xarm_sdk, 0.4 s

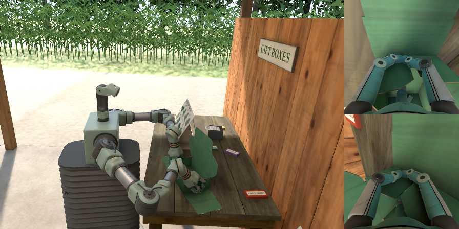R 560 -249 19, 66 17 -73, -74 33 -59, 0, tips 0 -6 145, 5 2 145, -10 2 146. L 463 -29 17, 16 -6 -99, 72 69 8, 0, tips 0 7 145, 6 -1 145, -7 -5 146. Base. Camera 167 -1367 904, 17 92 -36, 99 -16 5
right.set_servo_cartesian([560.2, -248.6, 19.1, -140.9, 20.1, -98.2])
right.set_gripper_position(0)
right.move_thumb(0.0, -6.2, 145.0)
right.move_index(4.6, 2.3, 144.9)
right.move_middle(-10.3, 1.7, 145.8)
left.set_servo_cartesian([463.4, -29.1, 16.6, 175.5, 8.7, 133.1])
left.set_gripper_position(0)
left.move_thumb(0.0, 7.0, 145.3)
left.move_index(5.5, -1.0, 144.8)
left.move_middle(-7.2, -5.0, 145.7)
base.move(0.0, 0.0, 0.0)

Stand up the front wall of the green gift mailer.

right.set_servo_cartesian([561.1, -247.9, 3.0, -137.6, 23.0, -96.4])
right.set_gripper_position(150)
right.move_thumb(0.0, 14.8, 131.6)
right.move_index(-20.0, -11.6, 124.0)
right.move_middle(20.4, -11.3, 122.8)
left.set_servo_cartesian([464.9, -29.2, 15.0, 175.5, 8.6, 132.4])
left.move_thumb(0.0, 8.1, 145.4)
left.move_index(5.6, -1.5, 144.9)
left.move_middle(-7.3, -5.6, 145.8)
